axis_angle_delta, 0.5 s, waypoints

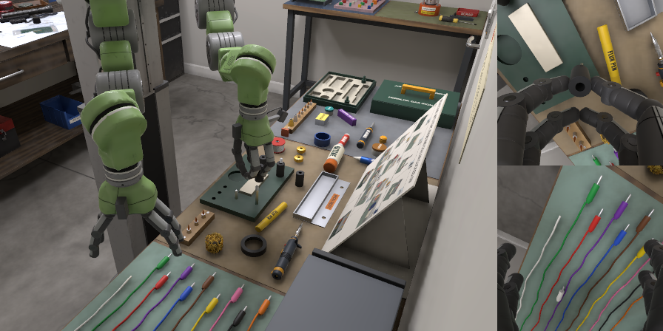R 336 -467 993, 0 0 -100, 86 51 0, 126, tips 18 -74 147, 18 74 147, -18 74 147, -18 -74 147. L 397 -141 980, 0 1 -100, 88 -48 -1, 17, tips 18 16 146, 18 -17 146, -18 -7 144, -18 7 143. Base. Camera 792 -871 1551, -40 73 -56, 87 49 1

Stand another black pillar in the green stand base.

right position: 0.0 0.1 0.1; index: 0.0 0.0 0.0; middle: 0.0 0.0 0.0; ring: 0.0 0.0 0.0
left position: -0.1 -0.7 -0.6; rotation: -1.00 -0.06 -0.02 0.6; gripper: 0.3; thumb: 0.0 -0.3 -0.1; index: 0.0 0.4 -0.1; middle: 0.0 -0.6 0.2; ring: 0.0 0.5 0.2
base: 0.0 0.0 0.0
